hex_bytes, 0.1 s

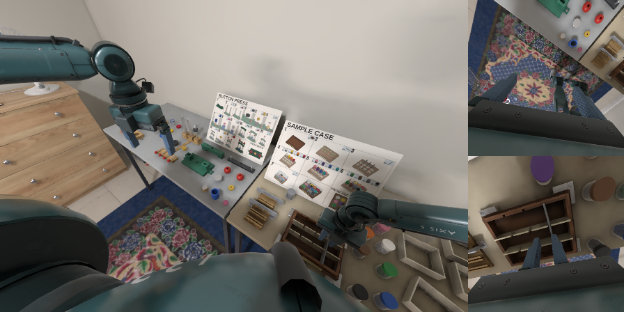R 309 557 193, -1 100 0, 78 0 -62, 22. L -230 278 341, 0 100 0, 96 0 -28, 110. Base. Head 16 43. Camera 1406, 0 68 73, 100 0 0

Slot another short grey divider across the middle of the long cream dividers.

7E270D7E27F780C966CD4800800800800800800000800800800800800
